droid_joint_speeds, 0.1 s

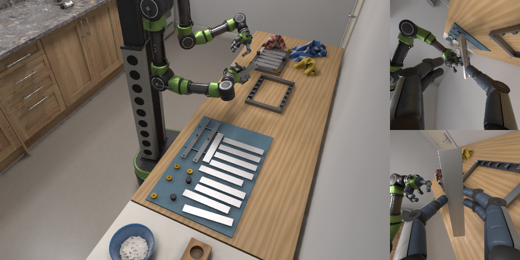R joints 10 -6 106 99 -100 52, 477 -55 1053, 46 83 -32, 60 -55 -58, 27, tips 0 -22 144, 12 22 146, -12 22 146. L joints 24 -4 114 61 -93 -147, 427 148 1059, -15 -96 -24, 90 -3 -44, 41, tips 0 30 146, 12 -29 147, -12 -29 147. Torso joints 697. Base. Camera 524 -1404 1904, -16 70 -69, 97 22 0

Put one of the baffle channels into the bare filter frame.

[-0.58, 0.18, -0.40, 0.39, -0.13, -1.01, 0.90, 0.000, 0.000, 0.000, 0.000, 0.000, 0.000, 0.000, 0.000, 0.000, -0.10, 0.00, -0.09, 0.17, 0.13, -0.07, 0.67, 0.000, 0.000, 0.000, 0.000, 0.000, 0.000, 0.000, 0.000, 0.000, 0.000, 0.000, 0.000, 0.00]
